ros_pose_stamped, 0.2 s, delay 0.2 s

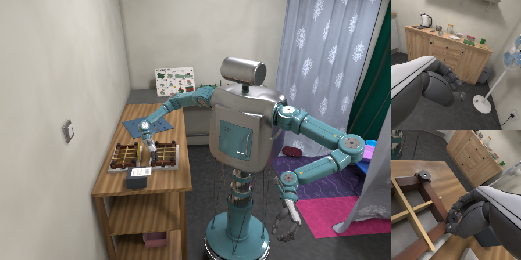R 299 -481 64, 0 0 -100, 45 89 0, 17, tips 15 30 124, 24 62 125, 5 61 125. L 505 423 222, 78 -26 -57, -31 -95 0, 13, tips 15 -33 124, 21 -61 125, 4 -61 125. Base. Camera 1219 626 1020, -68 -56 -47, -63 78 -1
right_pose: {position: {x: 0.2994, y: -0.4810, z: 0.0636}, orientation: {x: -0.231, y: -0.973, z: 0.000, w: 0.002}}
right_gripper: {position: 0.0169}
right_thumb: {thumb_x: 0.0146, thumb_y: 0.0298, thumb_z: 0.1242}
right_index: {index_x: 0.0241, index_y: 0.0620, index_z: 0.1253}
right_middle: {middle_x: 0.0055, middle_y: 0.0614, middle_z: 0.1251}
left_pose: {position: {x: 0.5054, y: 0.4227, z: 0.2217}, orientation: {x: 0.875, y: -0.138, z: 0.458, w: 0.074}}
left_gripper: {position: 0.0131}
left_thumb: {thumb_x: 0.0149, thumb_y: -0.0329, thumb_z: 0.1239}
left_index: {index_x: 0.0212, index_y: -0.0611, index_z: 0.1251}
left_middle: {middle_x: 0.0042, middle_y: -0.0610, middle_z: 0.1251}
base: {forward: 0.0000, left: 0.0000, turn_left: 0.000}

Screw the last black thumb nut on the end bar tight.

right_pose: {position: {x: 0.2975, y: -0.4801, z: 0.0626}, orientation: {x: -0.580, y: -0.815, z: 0.001, w: 0.002}}
right_gripper: {position: 0.0016}
right_thumb: {thumb_x: 0.0197, thumb_y: 0.0601, thumb_z: 0.1121}
right_index: {index_x: 0.0211, index_y: 0.0480, index_z: 0.1193}
right_middle: {middle_x: 0.0055, middle_y: 0.0474, middle_z: 0.1182}
left_pose: {position: {x: 0.5054, y: 0.4228, z: 0.2215}, orientation: {x: 0.876, y: -0.137, z: 0.457, w: 0.074}}
left_gripper: {position: 0.0129}
left_thumb: {thumb_x: 0.0150, thumb_y: -0.0327, thumb_z: 0.1240}
left_index: {index_x: 0.0212, index_y: -0.0608, index_z: 0.1251}
left_middle: {middle_x: 0.0042, middle_y: -0.0604, middle_z: 0.1252}
